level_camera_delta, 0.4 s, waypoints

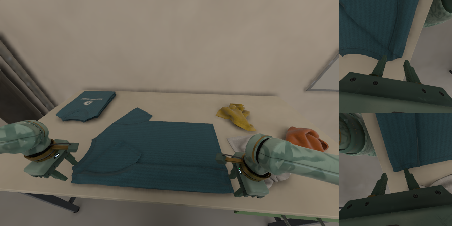R 230 450 142, -1 100 -1, 8 1 100, 46. L -391 450 194, 0 100 0, -8 0 -100, 46. Base. Head 7 40. Camera 1341, 0 64 77, 100 0 0

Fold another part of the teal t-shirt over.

R508476594 L566471637500500500500 B500500500 E501500
